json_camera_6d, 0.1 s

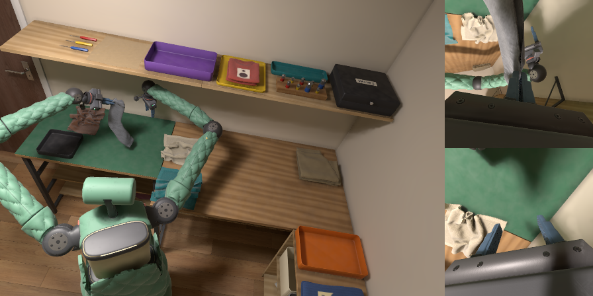R -492 -243 1982, -15 67 73, -59 -65 48, 69. L -642 -265 1690, 65 4 76, -18 -96 21, 4. Base. Camera 1547, 15 -67 -73
{"right": {"position": [-0.492, -0.243, 1.982], "rotation": [-0.796, 0.356, -0.489, -0.587, -0.651, 0.482], "gripper": 0.069}, "left": {"position": [-0.642, -0.265, 1.690], "rotation": [-0.740, 0.270, 0.615, -0.181, -0.962, 0.205], "gripper": 0.004}, "base": [0.000, 0.000, 0.000]}

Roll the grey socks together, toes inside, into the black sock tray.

{"right": {"position": [-0.492, -0.243, 1.982], "rotation": [-0.797, 0.356, -0.489, -0.587, -0.651, 0.482], "gripper": 0.069}, "left": {"position": [-0.642, -0.266, 1.686], "rotation": [-0.693, 0.422, 0.585, -0.302, -0.906, 0.296], "gripper": 0.002}, "base": [0.000, 0.000, 0.000]}
